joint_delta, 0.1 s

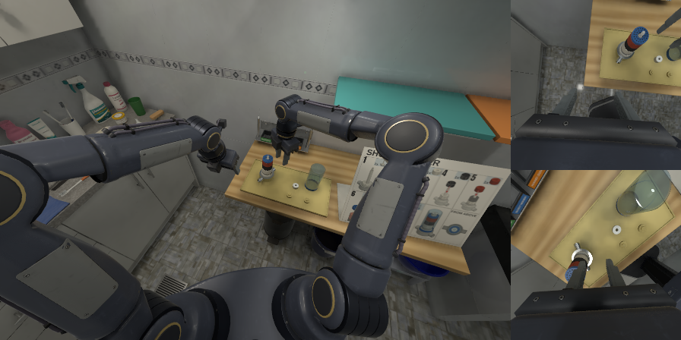R joints 11 40 34 79 -41 77 -82, 536 -175 157, 0 -1 -100, -92 -39 0, 38. L joints -26 22 3 102 -26 47 16, 470 40 202, 31 -16 -94, -43 -90 0, 70. Torso joints 520. Base. Camera 49 -10 679, 64 -8 -76, -12 -99 0

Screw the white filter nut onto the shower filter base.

R570472489595492419481500 L559554541555478271388474 B500500500
